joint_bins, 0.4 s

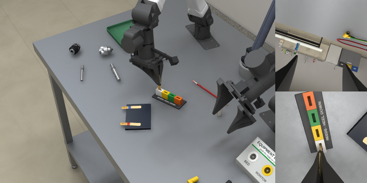R joints 34 24 91 59 84 94, 358 -20 58, 2 15 -99, 85 51 10, 2. L joints -3 -61 152 30 89 9, 280 299 123, 85 1 -52, -10 98 -14, 75. Camera 771 1144 1051, -21 -74 -64, -94 33 -7

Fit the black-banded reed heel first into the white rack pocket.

140 149 101 152 151 139 0 128 128 128 128 128 128 255
